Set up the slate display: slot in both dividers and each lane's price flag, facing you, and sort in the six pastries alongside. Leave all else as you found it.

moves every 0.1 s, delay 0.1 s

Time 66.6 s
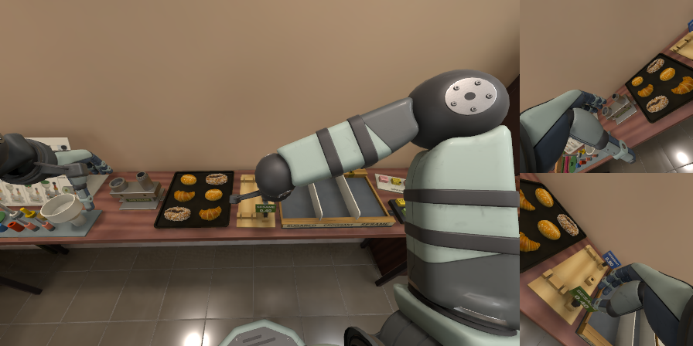C546 R507613334501600500500500600016t513525605i520554605m505553606r492533555e559528302 L419576313500600500524500403081t513510603i518411604m503410605r489410602e395530231

hold
R501506499
R502513499
R502515500
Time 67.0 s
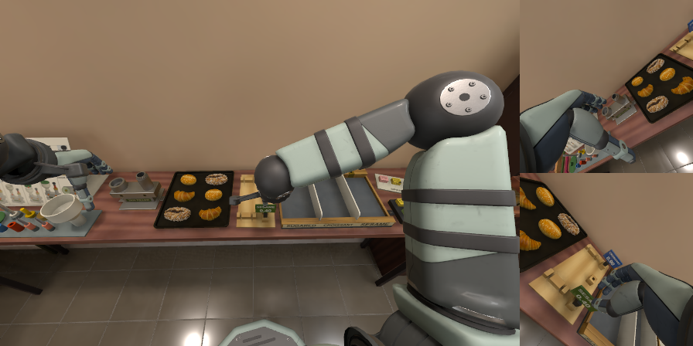C546 R507615334501600500500500600016t513525605i520554605m505553606r492533555e558529303 L419576313500600500524500403081t513510603i518411604m503411605r489410602e394530231

R501512500
R501511499
R501510498
R501506499
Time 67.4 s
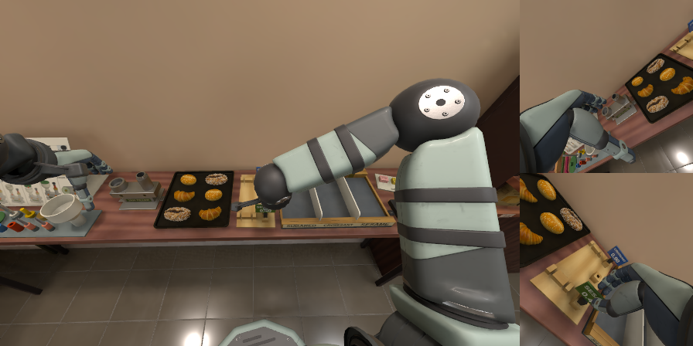C546 R507621334501600500500500600016t513525605i520554605m505553606r492533555e557532305 L419576313500600500524500403081t513510603i518411604m503411605r489410602e394530231

hold
hold
Rt500503500i500498500m500498500
Rt500506500i500495500m500494500
Ri500495500
